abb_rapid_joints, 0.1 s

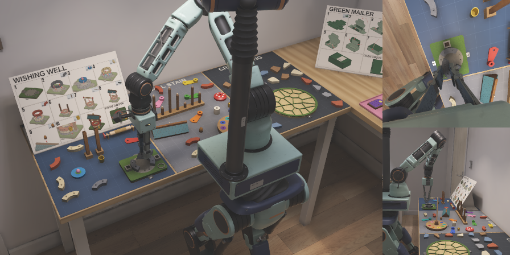R joints 2 43 69 129 -58 50 15, 240 298 891, 0 -1 -100, 100 1 0, 19. Torso joints 357. Base. Camera -903 734 1957, 69 -38 -62, -48 -88 0
MoveAbsJ [1.8,43.3,68.9,129.1,-57.6,49.8,15.1], vmax, fine, tool0;
g_MoveTo 19.3;
Set_torso [356.8];
Set_base [0.0,0.0,0.0];

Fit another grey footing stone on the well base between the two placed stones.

MoveAbsJ [-2.6,44.2,64.9,130.5,-61.1,46.2,20.6], vmax, fine, tool0;
g_MoveTo 0.1;
Set_base [-0.2,0.1,0.0];
